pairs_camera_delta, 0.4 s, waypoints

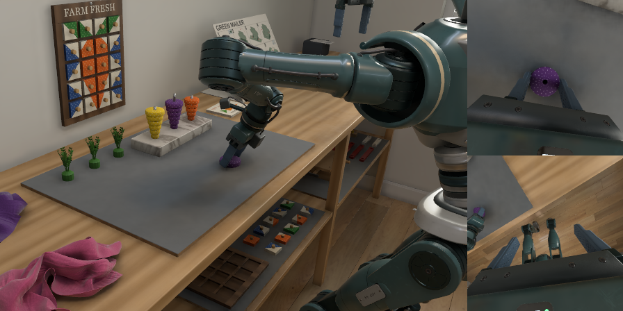R 326 -349 1332, -6 91 42, 74 -24 63, 110. L -8 7 1270, -43 71 56, 49 -34 80, 55. Base. Camera 1366, 6 -91 -42

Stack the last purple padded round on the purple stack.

R: position x=+0 y=+0 z=+0 | L: position x=-3 y=-33 z=-10 rotation rx=-0.1 ry=-0.3 rz=-0.5 grip=-10 | base forward=+0 left=+0 turn_left=+0.0
